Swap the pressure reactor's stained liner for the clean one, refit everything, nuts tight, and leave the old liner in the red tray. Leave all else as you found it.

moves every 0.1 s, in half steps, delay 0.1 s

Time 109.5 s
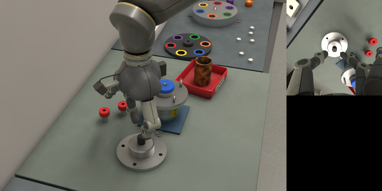C537 R496650419500600500457500590038t500468676i530624657m500529678r470621660e578531397

hold
R501516502t500505500m500496500
R501532502
R499538502t500505500m500496500
R500536500t500505500m500496500
R500528500t500505500m500496500
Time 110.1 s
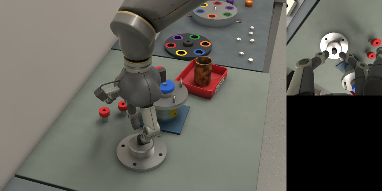C537 R496656420500600500457500590030t500472676i530625657m500525678r470620661e576532398

R500518500t500505500m500496500
R500510500t500505500m500496500
R500504500t500505500m500496500
Rt500505500m500496500
Rt500501500m500499500
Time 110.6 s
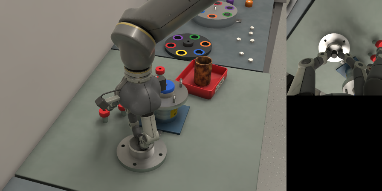C537 R496661420500600500457500590017t500479676i530625657m500520678r470620661e573533398

Rt500511495i500497503m500483493r500502498
Rt500522490i500493506m500468484r500499501
Rt500529485i500493506m500458476r500495504
Ri500492506r500493505
Rt500529485i500492506r500493505
Ri500492506r500492505
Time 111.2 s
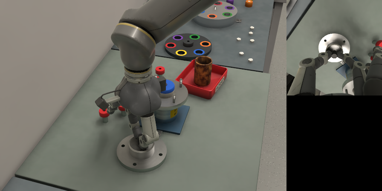C537 R496661420500600500457500590013t500481675i530617663m500517677r470615665e573533398

R501496502t500528486i500492505r500492505
R501484502i500492505r500492505
R501466502i500492505r500492504
R501436502498510501500i500492505m500459476r500494503
R503406503500520500500r500495502
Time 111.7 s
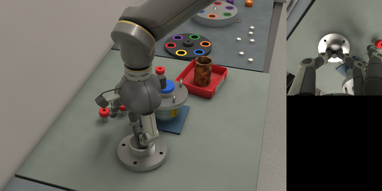C537 R496659420500600500457500590013t500481675i530605672m500518677r470603673e574533398

R508394512500526500500r500495502
R511398524500530500500
R519410544500532500500
R528422561500532500500
R536444575499532498500
